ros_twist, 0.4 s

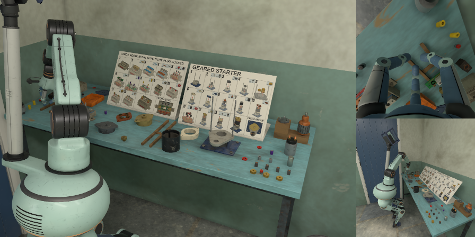R 338 502 59, -4 28 -96, 93 36 7, 24, tips 0 -21 147, 17 10 147, -17 10 146. Base. Camera -873 -811 783, 81 38 -44, 43 -90 1

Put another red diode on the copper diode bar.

twist: {linear: {x: 0.146, y: 0.216, z: -0.021}, angular: {x: 0.42, y: -0.13, z: 0.44}}
gripper: {position: 0.025}
thumb: {thumb_x: 0.000, thumb_y: 0.000, thumb_z: 0.000}
index: {index_x: 0.000, index_y: 0.000, index_z: 0.000}
middle: {middle_x: 0.000, middle_y: 0.000, middle_z: 0.000}
cmd_vel: {linear: {x: 0.000, y: 0.000}, angular: {z: 0.000}}
